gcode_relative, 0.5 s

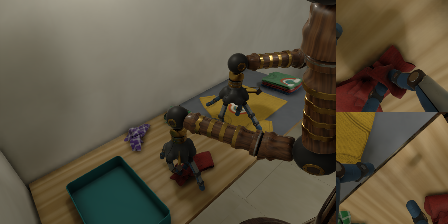R 466 -118 125, 1 0 -100, -4 100 0, 89, tips 0 -54 179, 146 0 158, 0 54 179, -144 0 160. L 444 234 40, 0 0 -100, -6 100 0, 2, tips 0 4 178, 116 0 177, 0 -18 177, -119 0 176. Base. Camera -43 625 778, 67 -48 -57, -63 -78 -8

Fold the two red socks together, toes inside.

T2 G91 G1 X0.2 Y-6.1 Z22.5 A0.0 B0.0 C0.0 S0.0
T2 M100 (ring) 3.0 0.0 1.4
